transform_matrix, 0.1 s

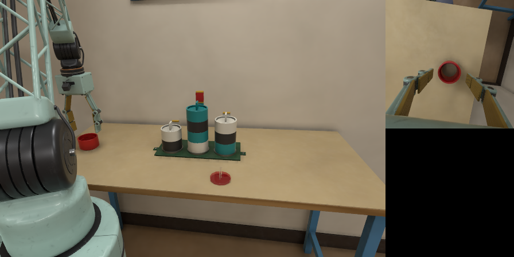R 636 148 879, 0 0 -100, 22 97 0, 110. Base. Camera -392 -301 1289, 92 -3 -39, -5 -100 -3
matrix: -0.974 0.225 0.001 0.636 0.225 0.974 0.002 0.148 0.000 0.002 -1.000 0.879; gripper: 0.110
base: 0.000 0.000 0.000

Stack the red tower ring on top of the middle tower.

matrix: -0.974 0.225 0.000 0.637 0.225 0.974 0.003 0.148 0.001 0.003 -1.000 0.865
